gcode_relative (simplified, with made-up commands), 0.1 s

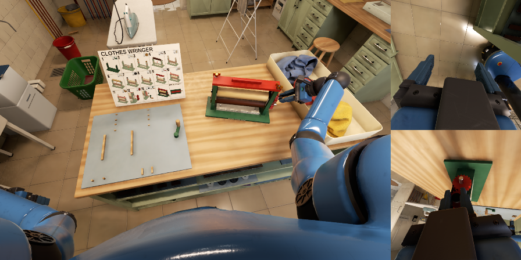R 591 -552 958, 44 42 -80, -89 30 -34, 21. L 321 669 798, 0 0 -100, 0 -100 0, 94. Base. Head -10 58. Camera 98 -13 1573, 52 -9 -85, -17 -99 0

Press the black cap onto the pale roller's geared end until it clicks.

T1 G91 G1 X0.5 Y0.2 Z-2.1 A0.0 B0.0 C0.0 S12.8
